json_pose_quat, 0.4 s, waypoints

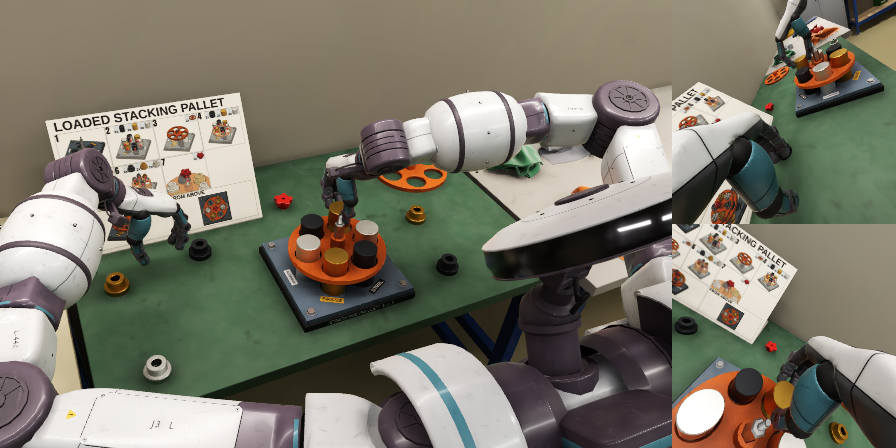R 737 37 137, 0 -1 -100, 100 1 0, 40, tips 21 28 153, 35 88 154, 9 90 154. L 767 416 96, 0 -1 -100, -45 89 -1, 55, tips 21 -20 153, 34 -95 154, 9 -95 154. Base. Camera -185 485 921, 70 -34 -63, -37 -92 8
{"right": {"position": [0.737, 0.037, 0.137], "rotation": [0.003, 0.704, 0.710, -0.001], "gripper": 0.040, "thumb": [0.021, 0.028, 0.153], "index": [0.035, 0.088, 0.154], "middle": [0.009, 0.090, 0.154]}, "left": {"position": [0.767, 0.416, 0.096], "rotation": [0.002, 0.233, -0.972, 0.007], "gripper": 0.055, "thumb": [0.021, -0.020, 0.153], "index": [0.034, -0.095, 0.154], "middle": [0.009, -0.095, 0.154]}, "base": [0.000, 0.000, 0.000]}

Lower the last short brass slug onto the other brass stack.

{"right": {"position": [0.737, 0.037, 0.131], "rotation": [0.003, 0.703, 0.711, -0.001], "gripper": 0.026, "thumb": [0.024, 0.059, 0.144], "index": [0.032, 0.073, 0.150], "middle": [0.009, 0.073, 0.149]}, "left": {"position": [0.775, 0.496, 0.071], "rotation": [0.002, 0.250, -0.968, 0.002], "index": [0.034, -0.096, 0.154]}}
